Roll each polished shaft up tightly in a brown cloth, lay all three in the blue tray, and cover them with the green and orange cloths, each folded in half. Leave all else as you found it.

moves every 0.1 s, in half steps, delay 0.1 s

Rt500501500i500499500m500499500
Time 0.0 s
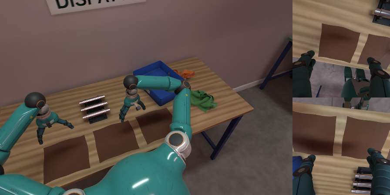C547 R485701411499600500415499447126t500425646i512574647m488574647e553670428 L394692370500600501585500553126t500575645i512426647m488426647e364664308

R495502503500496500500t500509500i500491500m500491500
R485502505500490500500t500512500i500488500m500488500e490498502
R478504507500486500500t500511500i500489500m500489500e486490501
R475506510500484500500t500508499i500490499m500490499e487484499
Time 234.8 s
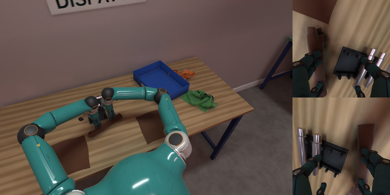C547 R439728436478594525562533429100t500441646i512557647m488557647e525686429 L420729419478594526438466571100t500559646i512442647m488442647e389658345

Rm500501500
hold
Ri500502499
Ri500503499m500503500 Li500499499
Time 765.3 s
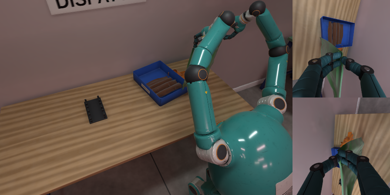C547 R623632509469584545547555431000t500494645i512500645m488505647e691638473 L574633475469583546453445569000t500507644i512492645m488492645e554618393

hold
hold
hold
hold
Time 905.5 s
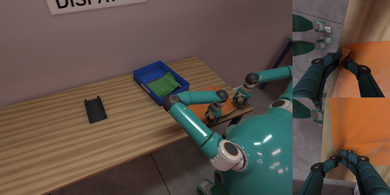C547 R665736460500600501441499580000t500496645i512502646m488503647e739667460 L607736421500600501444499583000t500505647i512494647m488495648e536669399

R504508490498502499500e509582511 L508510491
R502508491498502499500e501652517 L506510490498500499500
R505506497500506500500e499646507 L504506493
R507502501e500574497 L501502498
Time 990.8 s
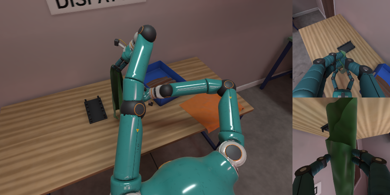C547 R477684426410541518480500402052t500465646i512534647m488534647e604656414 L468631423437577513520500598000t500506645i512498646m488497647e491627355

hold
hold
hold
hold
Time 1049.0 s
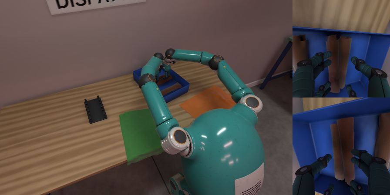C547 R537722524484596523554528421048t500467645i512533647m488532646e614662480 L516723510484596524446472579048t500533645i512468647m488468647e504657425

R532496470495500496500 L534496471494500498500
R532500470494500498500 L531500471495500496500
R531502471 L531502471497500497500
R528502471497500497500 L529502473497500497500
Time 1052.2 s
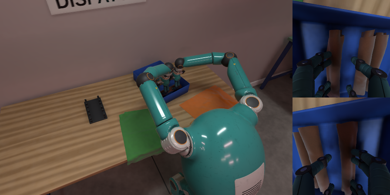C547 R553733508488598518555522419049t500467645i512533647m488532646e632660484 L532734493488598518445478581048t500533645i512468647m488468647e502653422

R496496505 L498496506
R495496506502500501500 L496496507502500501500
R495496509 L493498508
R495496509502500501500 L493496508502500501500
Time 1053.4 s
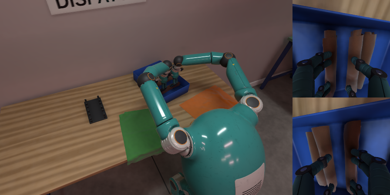C547 R549730513485596522554527420048t500467645i512532646m488532646e629660484 L529731499485596522446473580048t500533645i512469647m488468647e503653423

R491502513502500501500m500501501 L491502513i500499500
R492504512503500503500 L491502513m500499500
R492506512i500501500 L492502512502500501500
R492506512503500500500 L492502512503500503500i500498500
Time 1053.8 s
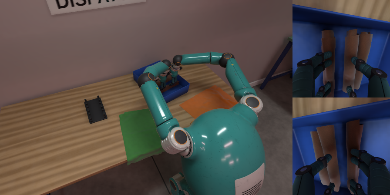C547 R547729516484596524554529421048t500467645i512532646m488531647e628661484 L527731502484596523446472579047t500533645i512469647m488469646e504654423

R492506512503500500500 L492502512m500498500
R494506510 L494502510503500500500
R495506509503500503500m500503500 L495500509503500500500i500498500
R496504507i500502500 L493500508502500501500i500497500
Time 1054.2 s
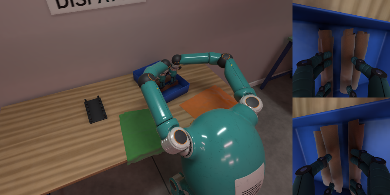C547 R545729518483595525554530421047t500467645i512532646m488531647e626662483 L525731504484595525446470579048t500533645i512468646m488468646e504655424

R496504507i500502501m500504500 L495502506502500501500
R498504506i500502501 L496502505502500501500i500499500
R497504503i500502501
Li500500501m500500501
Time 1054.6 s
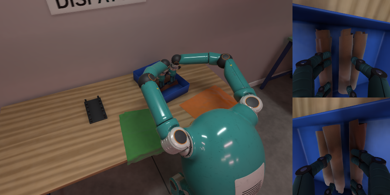C547 R545729520483595526553531421049t500467645i512532647m488533646e625662483 L524731505483595526446469578049t500533645i512467646m488468646e504655424

Rm500502501
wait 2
R501500498 L500496500m500500499
R501494498 L500490500
R503488497i500501500 L501484498498500499500
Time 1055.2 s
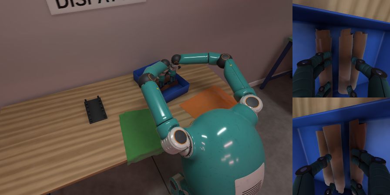C547 R545729519483595525553531421049t500467645i512533647m488533647e626662483 L524730505483595526446469579048t500533645i512468647m488468647e504655424

R501484496498500499500m500501500 L501484496
R502488494495500496500i500499499m500499499 L502488494497500497500i500500499
R502494491494500495500m500498499 L504494493494500495500
R502498489493500496500e493490496 L504498490491500495500
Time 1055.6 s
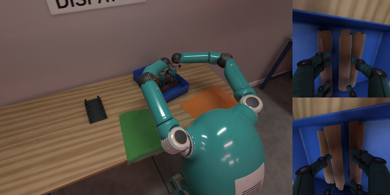C547 R545727518484596524554528421050t500467645i512533647m488534647e625661483 L525728504484596524446471579048t500533645i512468647m488468646e504654423

R505500486491500495500m500499500e493490496 L505500486491500495500
R506500484492500493500e493500499 L505500483491500495500
R506500481492500493500e496500499 L506500481492500493500
R507502483491500495500 L507500483492500493500
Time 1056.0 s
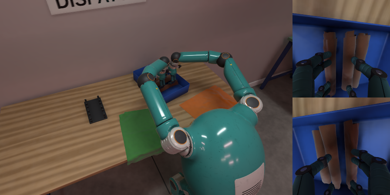C547 R546726515488598518555522419049t500467645i512533646m488533646e624660483 L526727501488598518445479581048t500533645i512468646m488468646e503654423

R507502483491500495500 L509502484491500495500
R509504487492502493500 L508504485491500495500
R508506488494500495500 L508508488493500496500
R506508490494500498500 L505508488495500496500
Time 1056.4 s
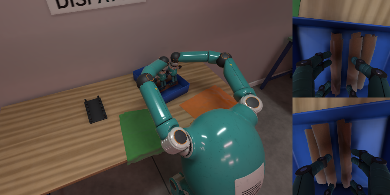C547 R548727511492599512555515418049t500467645i512533646m488532646e623660483 L528728497492599512444486582048t500533645i512468646m488468646e502655423

R504506493 L504506493497500497500
R501502496498500499500 L503502497
R501500498
hold
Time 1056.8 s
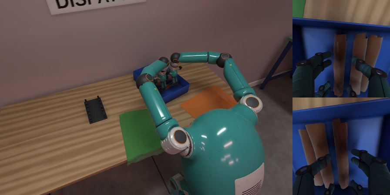C547 R549728510493599510556512418049t500467645i512533646m488532646e624661483 L528729496493599510444488582048t500533645i512468646m488468646e502656423

hold
R499504502 L500502500
R499506502 L500506500
R497510503 L498512499
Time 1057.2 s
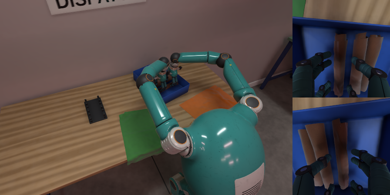C547 R549729510493599510556512418049t500467645i512533646m488532646e623661483 L528730496493599510444488582048t500533645i512468646m488468646e502656423

R497512503 L500514500
R497516503 L500516500
R500516503 L500516500
R502518501 L500518500
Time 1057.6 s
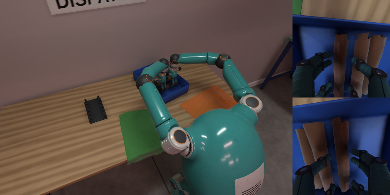C547 R548732511493599510556512418049t500467645i512533646m488532646e623663483 L528733496493599510444488582048t500533645i512468646m488468646e502657424

R500518500 L500520500
R498518499 L500520500
R498518499 L500516500
R500516500 L500514500
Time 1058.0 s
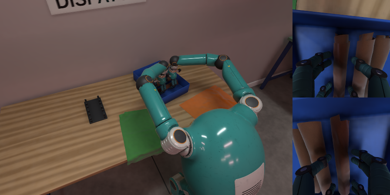C547 R548735511493599510556512418049t500467645i512533646m488532646e623665483 L528737496493599510444488582048t500533645i512468646m488468646e501659424

R500514500 L500514500
R500512500 L500512500
R500508500 L500508500
hold
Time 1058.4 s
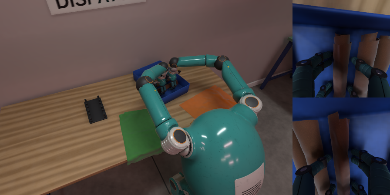C547 R548738511493599510556512418049t500467645i512533646m488532646e622666484 L528739496493599510444488582048t500533645i512468646m488468646e501661424

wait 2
Rt500508500i500492500m500492500 L500500500t500492500i500508500m500508500
Rt500512500i500489500m500488500 Lt500488500i500511500m500511500
Rt500512500i500488500m500488500 Lt500488500i500511500m500511500
Rt500512500i500489500m500488500 L500500500t500488500i500511500m500511500
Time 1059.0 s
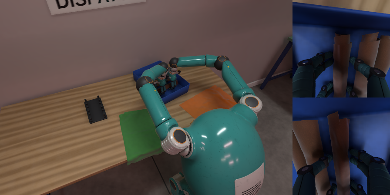C547 R548738511493599510556512418033t500475646i512525646m488525647e622666484 L528739496493599510444488582033t500526646i512475646m488476646e501661424

Rt500505500i500489500m500489500 Lt500494499i500504500m500505500
Rt500501499i500494500m500498499 Lt500486495i500509497m500511497
Rt500511496i500493498m500492497 Lt500473488i500519493m500521492
Rt500525491i500484494m500483494 Lt500465482i500526489m500528488
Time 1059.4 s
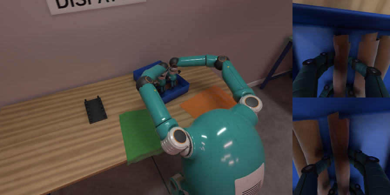C547 R548738511493599510556512418030t500475647i512521648m488522648e622666484 L528739496493599510444488582028t500523646i512478647m488477647e501661424

Rt500535484i500476490m500474490
R500502500t500537482i500473488m500472488 Lm500528489
Rt500536482
hold
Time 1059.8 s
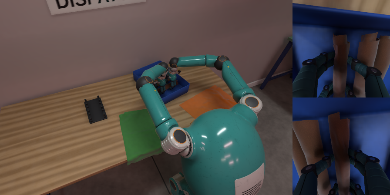C547 R548738511493599510556512418028t500477646i512522647m488522647e622666484 L528739496493599510444488582027t500522645i512478647m488476647e501660424

Lt500468484
L500504500
R500502500
R500504500
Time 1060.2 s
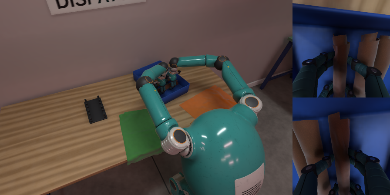C547 R548738511493599510556512418028t500477646i512522647m488522647e622666484 L528739496493599510444488582027t500521645i512478647m488476647e501661424

hold
hold
L500506500
hold
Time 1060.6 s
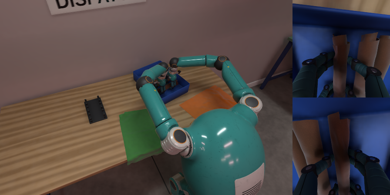C547 R548738511493599510556512418028t500477646i512522647m488522647e622666484 L528739496493599510444488582027t500521645i512478647m488476647e501661424

hold
hold
hold
hold
hold
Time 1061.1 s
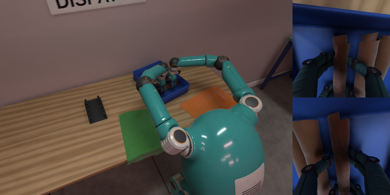C547 R548738511493599510556512418028t500477646i512522647m488522647e622666484 L528739496493599510444488582027t500521645i512478647m488476647e501661424

hold
hold
hold
hold
hold
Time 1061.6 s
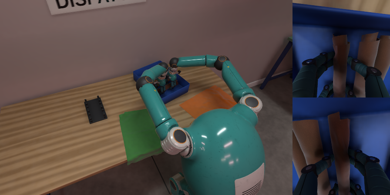C547 R548738511493599510556512418027t500477646i512522647m488522647e622666484 L528739496494599510444488582027t500521645i512478647m488476647e501661424

hold
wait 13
R500500500 L500502500
R500498500 L500498500
R500492500 L501494498
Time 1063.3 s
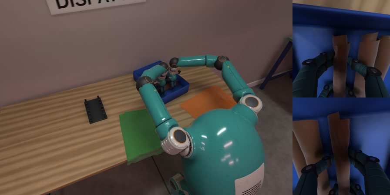C547 R548738511493599510556512418027t500477646i512522647m488522647e622666484 L528739496494599510444488582027t500521645i512478647m488476647e501660424

R501488498498500499500 L501490498498500499500
R501486498 L503488497
R503486497 L503488497
R504492493498502499500 L504492493498500499500
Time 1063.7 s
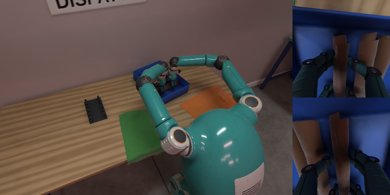C547 R549736510494599509556511418027t500477646i512522647m488522647e623666484 L529737495494599509444489582027t500521645i512478647m488476647e501660424

R505496491497502497500 L505496491497500497500
R508498488495500496500e498494499 L508498488496500499500
R510494485494500498500e506492500 L510496485494498498500
R512492484494502498500e506492500 L512494484
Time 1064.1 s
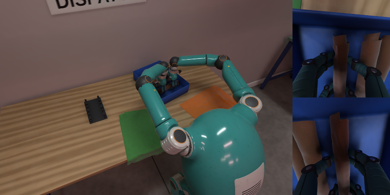C547 R550736508496600507556508418027t500478646i512522647m488522647e623665484 L530737493495600507444492583027t500521645i512478647m488476647e501660424

R512496484e504494501 L513496482497500497500
R512498484497500497500 L512498484495500496500
R510498482495500496500 L512500484495500496500
R509496487495502496500 L509498487497500497500
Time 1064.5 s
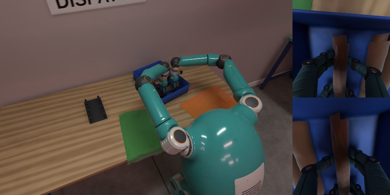C547 R553736504498600503556504417027t500478646i512522647m488522647e625664484 L533737489498600503444496583027t500521645i512478647m488476647e500659423

R508500488 L508500488497500497500
R506504490497500497500 L506504490
R505506491 L505506491497500500500
R504506493 L504508493497500500500
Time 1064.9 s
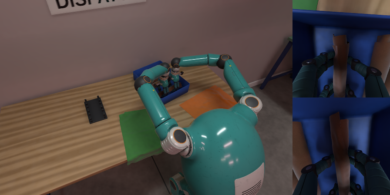C547 R554737502500600501556501417028t500477646i512522647m488522647e626664484 L534738487499600501444498583027t500521645i512478647m488476647e499659423

R504506495498502499500 L505508494498500499500
R504506495 L504506495498500499500
R501504496498500499500
L503504497
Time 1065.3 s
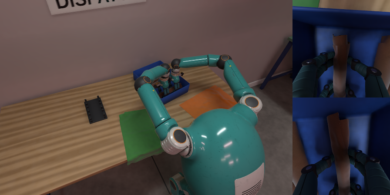C547 R555738501500600501556501417027t500478646i512521647m488522647e626665484 L535739486500600500444500583027t500521645i512478647m488476647e499660423

hold
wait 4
R501504498 L501506498
Rt500529486i500478491m500476491 Lt500473488i500521492m500523491
Rt500512495i500493496m500491496 Lt500490496i500507497m500509496
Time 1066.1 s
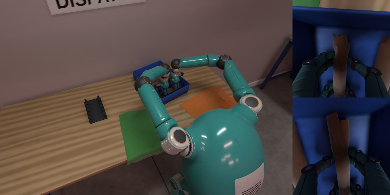C547 R555738501500600501556500417027t500478646i512522647m488522647e626665484 L535739486500600500444500583027t500521645i512478647m488476647e499660423

Rt500494499i500507499m500506499 Lt500507500i500494499m500496499
R500502500t500489500i500511500m500510500 Lt500512501i500491500m500492500
Rt500487500i500512500m500511500 Lt500513501i500489500m500491500
Rt500491500i500507500m500507500 Li500493500m500494500
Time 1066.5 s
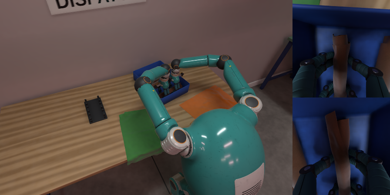C547 R555739501500600500556500417040t500471645i512528646m488528647e626665484 L535740486500600500444500583039t500529645i512472646m488472647e499660423

Rt500497500m500502500 Lt500503500i500498500m500498500
hold
Rt500501500i500499500 Lt500499500
hold
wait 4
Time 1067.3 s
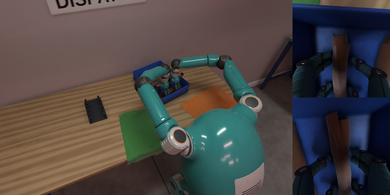C547 R555739501500600500556500417049t500466645i512532646m488532647e626665484 L535740486500600500444500583048t500533646i512468646m488468647e499660423

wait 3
R500496500502498501500 L500494500502498501500
R501490498503496503500 L501490498503496503500e502482494
R501486498505494504500 L501488498506494502500
R501488498505494504500 L501486498506494502500
R500490497505496504500 L500488497505496504500
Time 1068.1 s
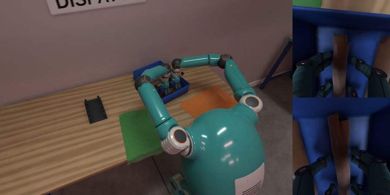C547 R555737501499600503558503419049t500466645i512532646m488532647e627663484 L535738486499600503442497581048t500533646i512468646m488468647e500657422

R498484499508498507500 L500484500506496505500
R500482500508498507500 L500484500508498507500
R499482502508498507500 L500484500509500508500
R497486503510500506500 L499486502509500508500
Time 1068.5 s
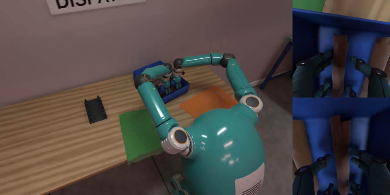C547 R555733501494599508560510421049t500466645i512532646m488532647e631661484 L535734486494599508440490579048t500533646i512468646m488468647e500652421

R497492503510500506500 L497492503508500507500
R496496505508500507500 L496496505509500505500
R498500506506500505500 L495500506509500505500
R496504507506500505500 L493502508506500505500
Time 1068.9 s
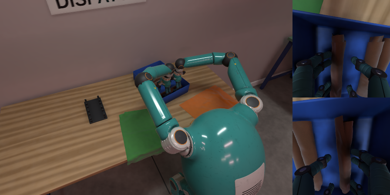C547 R554732502489598515559518421049t500466645i512532646m488532647e633660484 L534733487489598515441482578048t500533646i512468646m488468647e500650420

R495504506505500504500 L496504507505500504500
R496502507 L496502507
R495498506502500501500 L496498505502500501500
R495498506502500501500 L495498506502500501500
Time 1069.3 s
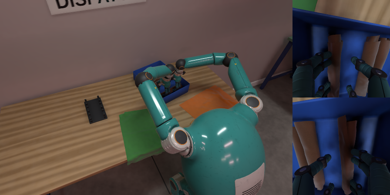C547 R553732503487598517559522422049t500466645i512532646m488532647e633660484 L533733488487598518441478578048t500533646i512468646m488468647e501650420

R495496506502500501500 L495496506
R493496508502500501500 L493496508502500501500
R492496509503500503500 L492496509503500503500
R492496509 L492496509
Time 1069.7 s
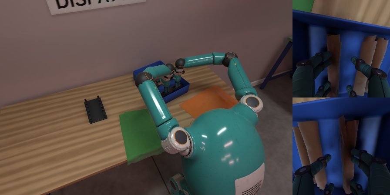C547 R552731505486597519558523422049t500466645i512532646m488532647e632660484 L532732490486597519441477578048t500533646i512468646m488468647e501650420

R492498512502500501500e491494498 L494496510502500501500
R492498512504500501500 L492498512502500501500
R492498512 L489498512503500503500
R491500513503500503500m500499500 L489498512
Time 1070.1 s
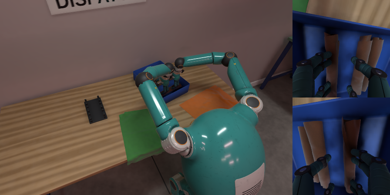C547 R550730507485597521558526423049t500466645i512532646m488533647e631659483 L530731492485597520442475577048t500533646i512468646m488468647e501650420

R491502513 L491500513503500503500
R491504513503500503500i500501501 L491502513
R491504513 L489502512503500503500
R491506513504500501500 L491502511
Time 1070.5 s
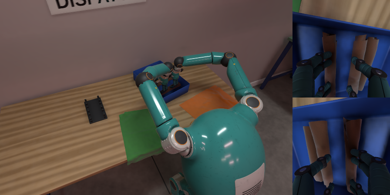C547 R548729510483596522558528423048t500466645i512531646m488531646e630660483 L528731495484596522442473577047t500533646i512468646m488469646e501651421

R491506511i500503501 L492502512503500503500
R492506512502500501500 L492502512
R494506510503500503500m500502501 L492502509502500501500m500498501
R495506509i500504501 L495502509502500501500
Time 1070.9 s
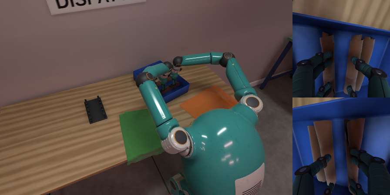C547 R546729512482596524558530424047t500466645i512530647m488531646e628660483 L526731497482596524442471576047t500533646i512469646m488470646e501652421

R496506507 L495502509m500498501
R496506507502500501500i500504500m500503500 L493504508502500501500
R498508506i500504500 Lm500497500
Ri500504500 L497502503502500501500
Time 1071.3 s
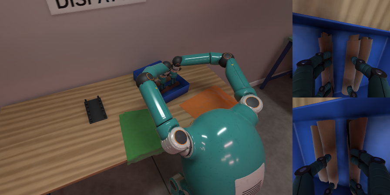C547 R545729514481595525557531424048t500466645i512531647m488531646e628661483 L525731499482595524443469576047t500533646i512469646m488470647e502652422

R500506500m500503501
hold
Ri500504501m500503501 Lm500497501
Li500499501
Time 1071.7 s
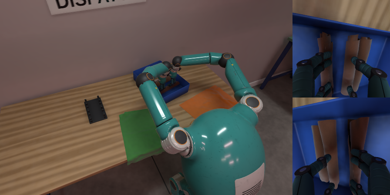C547 R545729514481595525557532424049t500466645i512532646m488532646e627661483 L525731499481595525443469576047t500533646i512469646m488469646e502652422

R501498498 L500494500m500496501
R501492498m500503501 L500488500
R501488498 L500484500
R501486498i500499500m500499500 L501486498m500501500
